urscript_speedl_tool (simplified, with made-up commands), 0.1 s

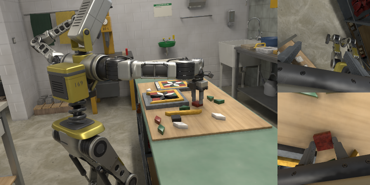R 290 467 1222, 0 100 0, 52 0 -85, 44. L -399 189 1569, 0 100 0, 77 0 -64, 110. Base. Camera 1368, -2 31 95, 100 8 0

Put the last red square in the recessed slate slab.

right: speedl(in_tool([-0.001, 0.000, -0.065, 0.00, 0.00, 0.00]), a=5)
right: rq_move(178)
left: speedl(in_tool([0.000, 0.000, 0.000, 0.00, 0.00, 0.00]), a=5)
left: rq_move(0)
set_base([0.000, 0.000, 0.00])
